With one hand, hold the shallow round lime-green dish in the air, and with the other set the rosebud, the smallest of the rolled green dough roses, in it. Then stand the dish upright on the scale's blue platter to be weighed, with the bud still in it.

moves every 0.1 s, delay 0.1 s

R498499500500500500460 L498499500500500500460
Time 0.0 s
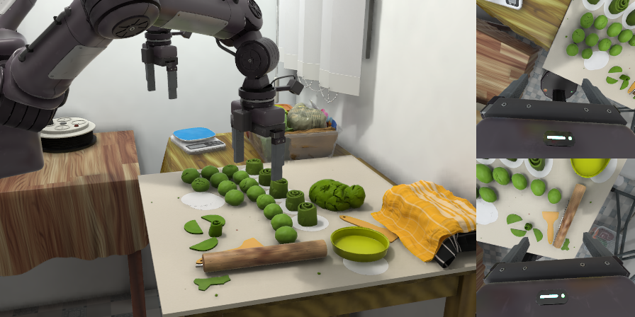C520 R503592488500600500558500418110e453508434 L444578594500600500557500418110e369499604

R500500500500501499460 L499500498500502499460
R503500499501502499460e500498503 L501501495500505497460
R507502498502505498500e499496503 L503503490499509495500
R512503497502508496460e500499501 L506505486499513493500
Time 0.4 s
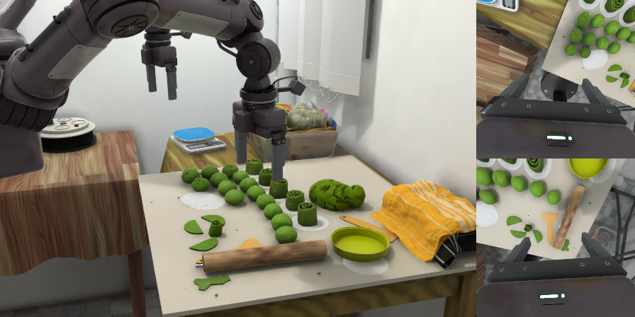C520 R504593488501600501556500417097e453507434 L444579592502600500553499415110e368500605

R516504496503510494460e502504498 L507506483499515492460
R518505496503511494460e503508496 L507506483499516492460
R517505496503511494460e504509496 L507506483499516491470
R516505496503510494471 L507506482499516491500
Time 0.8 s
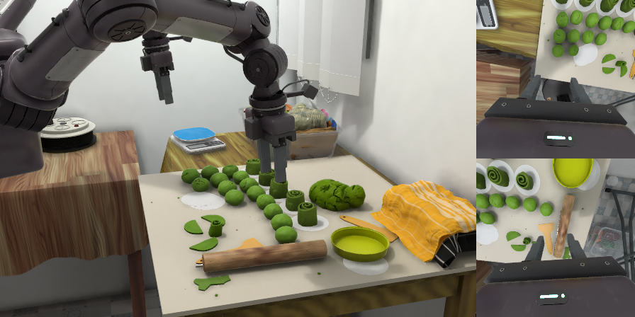C520 R512595486509600504542500409040e452509432 L448582585513599497531493405053e366501608

R516504496503510494500 L507505481499516492500
R516505496504511494500 L507505481499516492500
R516505496504511494500e505512494 L508506479498516491500
R515504495503511494500e505511496 L508507478498516491500
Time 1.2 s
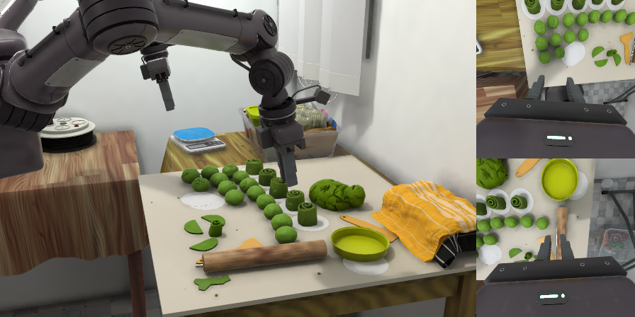C520 R520598484519598507527502404018e453513429 L452584577524597490506489401044e365503611

R514504496503511494500 L509508477499516492500
R514503496503511494500 L509509475499516492500
R515503496503511494500 L511509471499516491500e511506498
R515504495503511495500 L512511467499516491500e515506496
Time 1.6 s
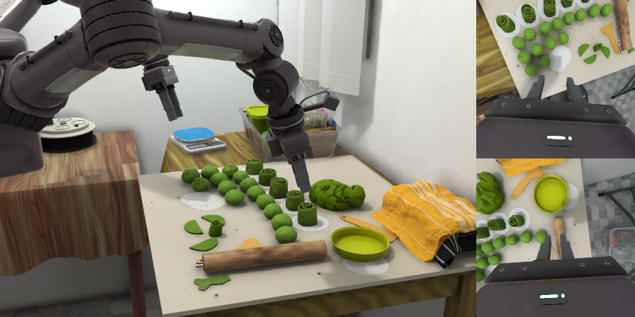C520 R527600482528596507511505401018e454517426 L456588566533593481480487403044e366507613

R514504495504510495500 L514513462499516492500e521509494
R514503496504510494500 L516515457499515492500e526511491
R514504495503511494500 L517516453499515491500e529512487
R515503496503511494500 L517516452499516491500e530513485
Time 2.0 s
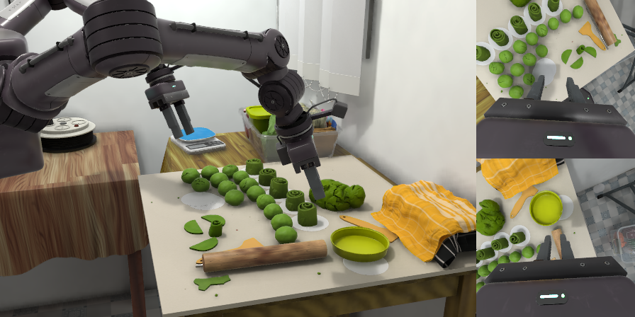C520 R534602480537593507495510401018e455520425 L463595548538588472456490411044e375510609

R514503496503511494500 L516516453499516492500e530515483
R514503495503511494500 L516516454498516492500e530517481
R513504495503510494500 L516515456498515492500e528517480
R513503496503510494500 L514514459499514492500e525516480
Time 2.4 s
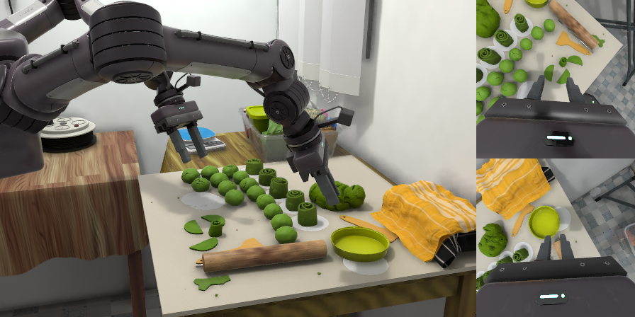C520 R541604478546589504480515403018e456522425 L471602527540583460435495424044e387516602

R510502496503508496500 L511511468500511493500e519513483
R506500498502505497500 L506506480499507496500e513509487
R502499499501503498500 L502502490499503498500e507506494
R499498500500501499500
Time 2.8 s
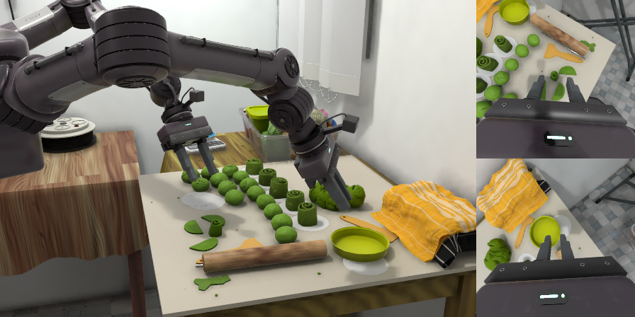C520 R545606477551586502470520407018e457523426 L475607514540579454424500435044e395520595

hold
R498499500
hold
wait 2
R497497500
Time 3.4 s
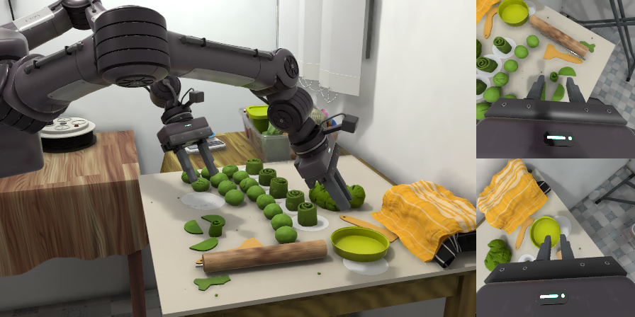C520 R545606477551586502470520407018e457523426 L475607514540579453424500435044e396521594

hold
hold
L498499500
hold
R498500500
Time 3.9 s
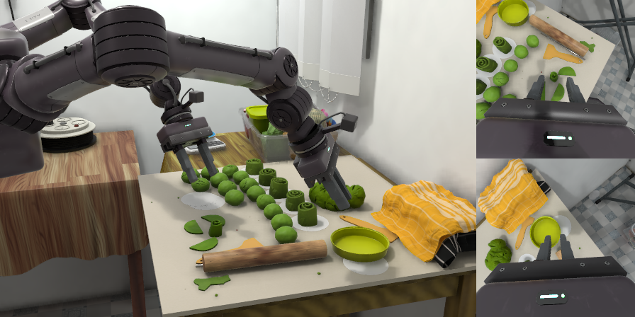C520 R545605477551586502470520407018e457523426 L475607514540579453424500435044e396521594

R498504500e502506503 L498504501e501507499
R498512500e502514503 L498513501e501515499
R499520500e502520503 L499521500e502522498
R499524500e503522504 L499524500e503525498
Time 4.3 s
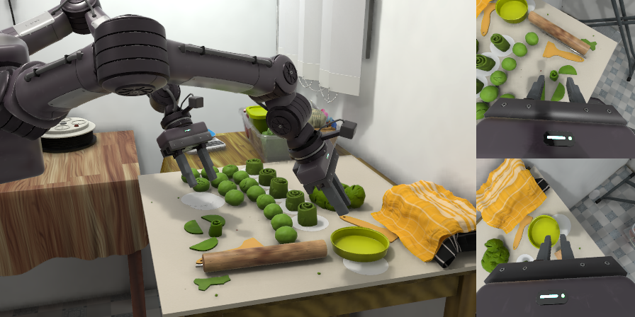C520 R545609477551586502470520407018e457526426 L475611514540579453424500435044e396524595

R499524500e503522503 L499525500e503525499
R498519500e502520503 L498520500e502522499
R498517500e501519503 L498517500e501521499
R498513500e501519503 L498513501e499519499
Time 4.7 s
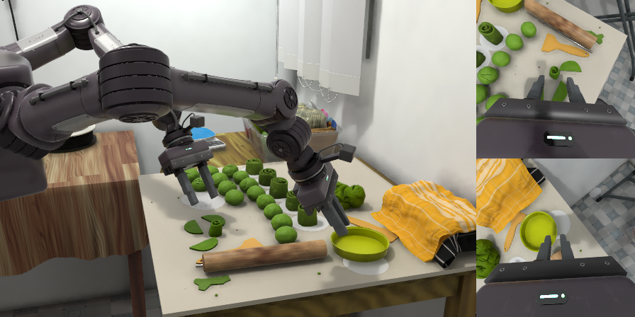C520 R545620477551586502470520407018e458536426 L475621514540579453424500435044e396534594

Re501512503 L499507501e500512499
R499499500
hold
hold
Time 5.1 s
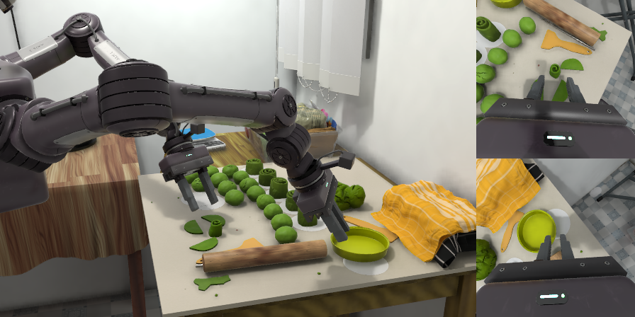C520 R545622477551586502470520407018e457541426 L475624514540579453424500434044e396538595

hold
R501503500 L501503498
R504508501 L503507496
R508515501 L506513492
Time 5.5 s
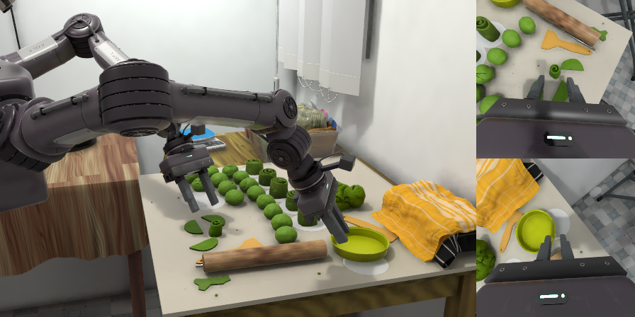C520 R546624477551586502470520407018e458541426 L476625514540579453424500434044e396539594

R512520501 L509518490
R512520501 L510519490
R510518500 L508516490
R506512500 L504511492
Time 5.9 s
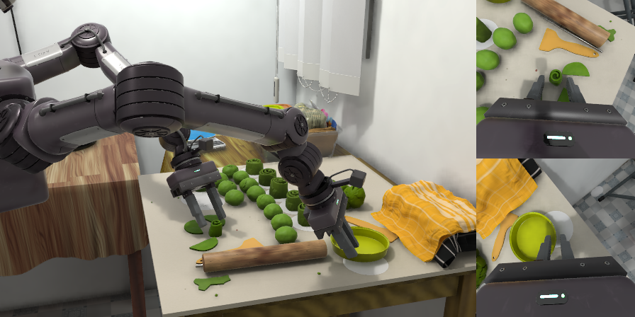C520 R551633477551586502470520407018e461542431 L480633509540579453424500435044e401544590

R504507500 L502507496
L500503499
hold
L499499500
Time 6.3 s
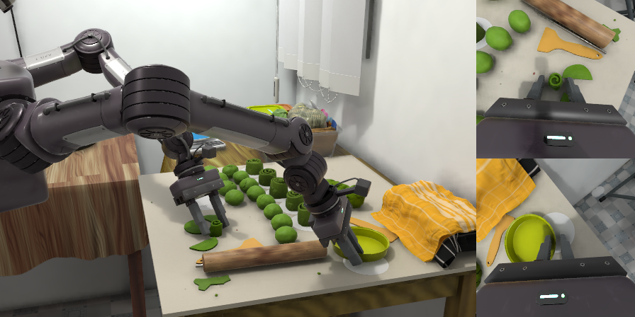C520 R553636477551586502470520407018e463544433 L481636508540579453424500435044e403548587

R498499500500501500482 L499499500500501500481
hold
hold
R499499500
hold
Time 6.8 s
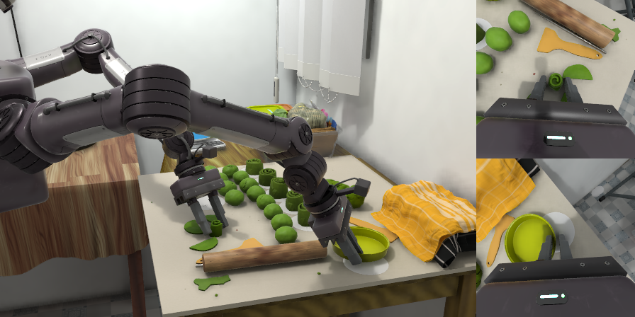C520 R553636477551586502469520407007e463544434 L482636508540579453424500435030e403548587

L498499500500500500497
hold
hold
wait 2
R498493500 L499496501e500496497
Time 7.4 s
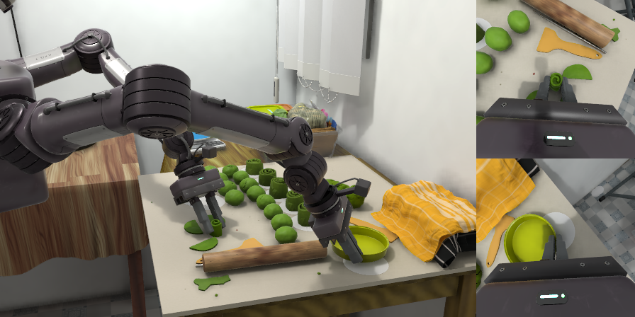C520 R553636477551586502469520407003e463544434 L481636508540579453424500435023e403548587

R498486500 L500491502500500499503
R498474501500499500500 L500482504500501499500
R496465505500498500500 L501474506
R489463516500494500500 L503466509500502500500
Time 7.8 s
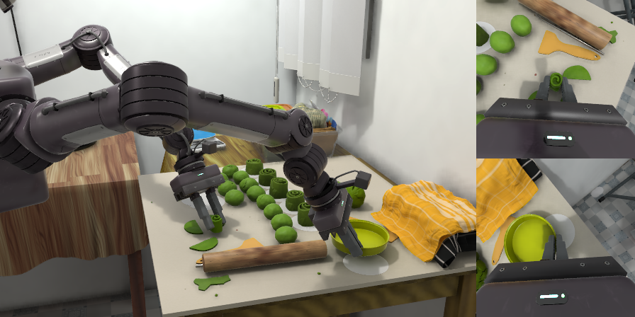C520 R553630477551586502470520407003e462542433 L482632508540579453423500436023e402545588

R482468527500490500500 L504462511500503500500
R477480537500487500500 L506461516500503500497e491482502
R474491543500484500500 L508464521500503500500
R473497545500483500500 L511471526500503500500
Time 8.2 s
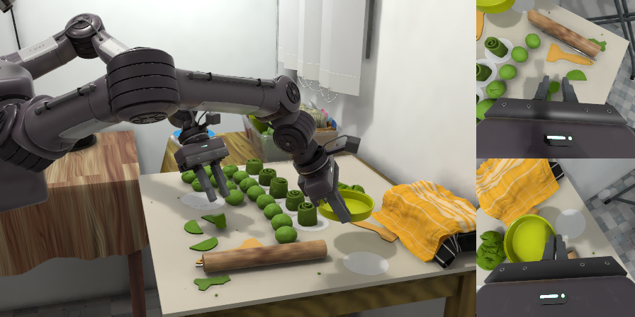C520 R547618488550586509483520404003e459537432 L484616513538579452421500438026e398537590

R473499545500483500500 L513478531500503500500
R472499544500483500500 L515486535500503500500
R472498544500483500500 L516493538500503500500
R472498544501483500500 L516498538500503500500
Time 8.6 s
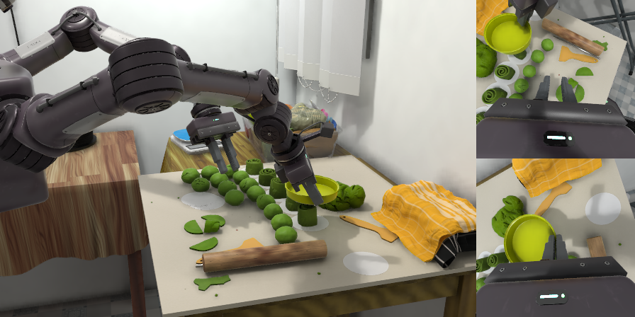C520 R535617508546586521508520402003e460534435 L491606527536579450418500442023e395535593

R471499544501483500500 L516500538500502499500
R471499545500483500500 L516500538500502499503
R472498543500483500500 L516501537500502500500
R474498539500484500500 L514500532500502500500
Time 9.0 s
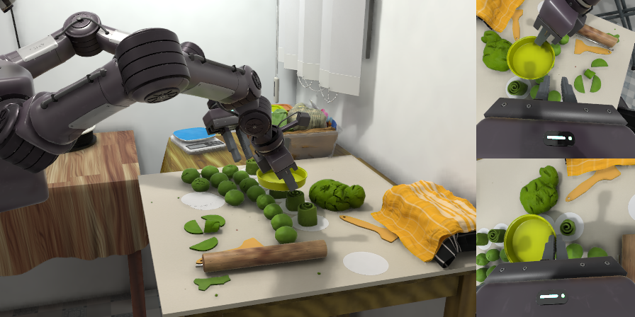C520 R524617527540586532533520408003e462532442 L499606543534579448416500445023e396538594

R477498534501487500500e507503516 L511500525500502500500
R483499524501491500500e507506512 L507499518
R490499514500494500500e504503509 L503500510
R495498507 L500500505
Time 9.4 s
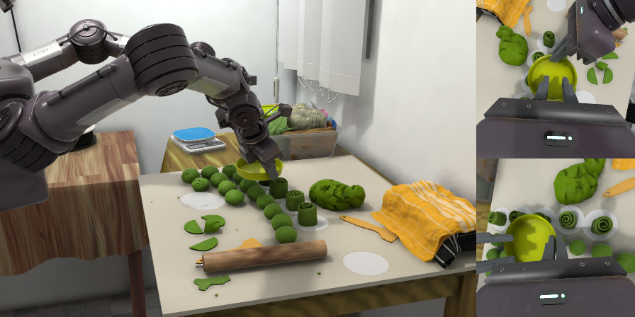C520 R514617542532586540550520416003e464531449 L504606555532579447415500448026e399543592

R497498502
hold
hold
hold
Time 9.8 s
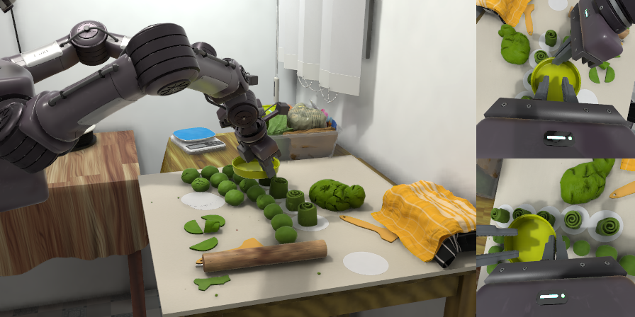C520 R513617544531586540553520417003e464531450 L505607556532579447415500448026e399543591

hold
L494499497500498499522
L487499493500495499500e491490510
L477498487499490500500e482485518
L469498481498486500500e477486524
